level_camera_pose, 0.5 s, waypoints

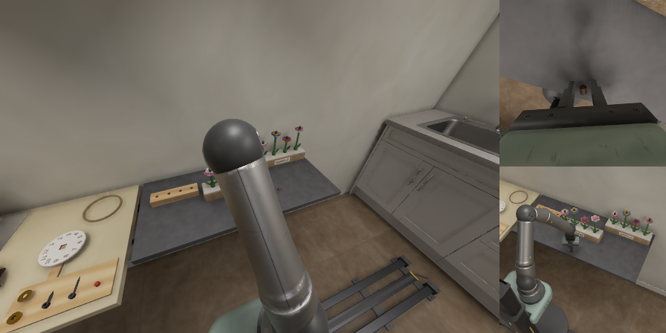R 14 650 469, 0 100 0, 71 0 71, 29. Base. Camera 665, 0 63 78, 100 0 0
R504662367500600500571500571029 B500500500

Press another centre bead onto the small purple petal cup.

R504663367500600500571500571026
